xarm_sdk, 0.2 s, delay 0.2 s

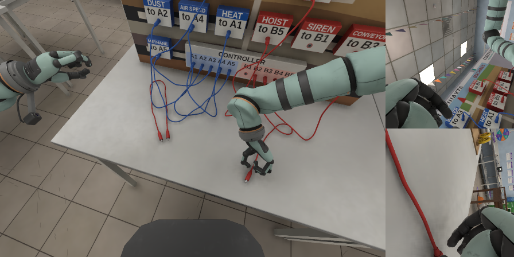R 329 -174 17, -42 27 -87, -54 -84 0, 7, tips 15 25 91, 15 53 92, 6 37 63. L 498 234 252, 58 -69 -44, 11 60 -79, 6, tips 15 -26 90, 15 -53 92, 6 -36 62. Base. Head 0 46. Camera 178 1 502, 52 0 -85, 0 -100 0
right.set_servo_cartesian([329.2, -173.5, 17.2, 179.7, 29.9, -33.0])
right.set_gripper_position(76)
right.move_thumb(14.9, 25.2, 90.6)
right.move_index(14.7, 53.1, 91.6)
right.move_middle(5.7, 37.0, 62.7)
left.set_servo_cartesian([497.7, 234.0, 251.6, -119.2, 25.1, -153.4])
left.set_gripper_position(68)
left.move_thumb(14.6, -25.5, 90.2)
left.move_index(14.9, -53.0, 91.7)
left.move_middle(5.7, -36.0, 62.1)
base.move(0.0, 0.0, 0.0)
head.move(0.0, 46.4)

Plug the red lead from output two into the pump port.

right.set_servo_cartesian([328.5, -173.8, -0.8, 179.9, 29.8, -33.0])
right.set_gripper_position(75)
right.move_thumb(14.8, 25.4, 90.6)
right.move_index(14.6, 52.9, 91.6)
right.move_middle(5.6, 37.1, 62.9)
left.set_servo_cartesian([497.3, 234.1, 251.9, -119.2, 25.1, -153.4])
left.set_gripper_position(73)
left.move_thumb(15.2, -25.0, 90.5)
left.move_index(14.9, -52.9, 91.8)
left.move_middle(5.7, -36.0, 62.3)
base.move(0.1, 0.0, 0.0)
